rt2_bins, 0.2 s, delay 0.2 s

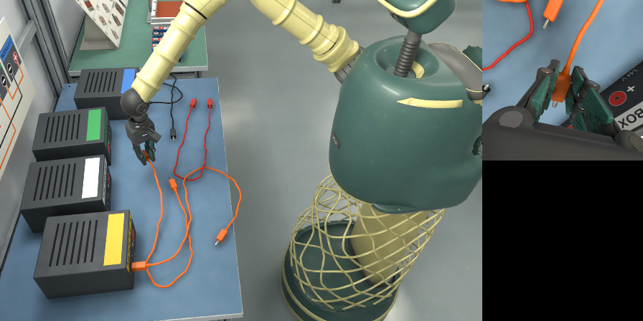R 821 -141 956, 1 0 -100, 90 43 1, 20. Camera 712 899 1978, -15 -68 -72, -98 19 2

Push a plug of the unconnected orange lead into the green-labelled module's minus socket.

0 131 102 128 127 127 155 255
